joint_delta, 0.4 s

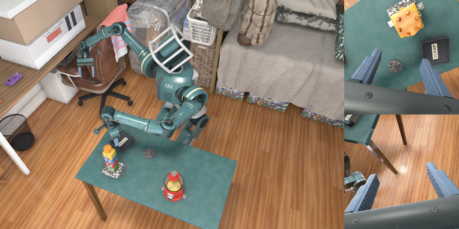R joints -22 130 -31 76 17 71 -115, 419 -517 221, 36 59 -72, 84 -54 -1, 78. L joints 104 23 -83 66 96 -107 -145, 554 143 295, 1 1 -100, -18 -98 -2, 64. Torso joints 318. Base. Camera 852 1058 1553, -40 -52 -76, -80 60 0

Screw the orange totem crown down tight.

R500501500500500500501500 L545565451626572522565500 T499 B500500500
